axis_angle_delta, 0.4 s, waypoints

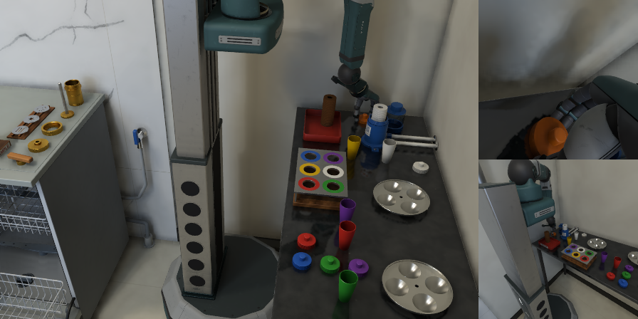R 466 292 875, 0 0 -100, 83 56 0, 49, tips 16 14 125, 21 78 126, 4 78 125. Camera 242 -1271 1766, -13 80 -58, 99 16 0

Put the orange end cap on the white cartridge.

position: -0.1 0.0 3.1; rotation: -0.01 0.95 0.32 0.2; gripper: 3.2; thumb: 0.0 1.5 -0.2; index: 0.0 -0.8 -0.1; middle: 0.0 -0.5 -0.1
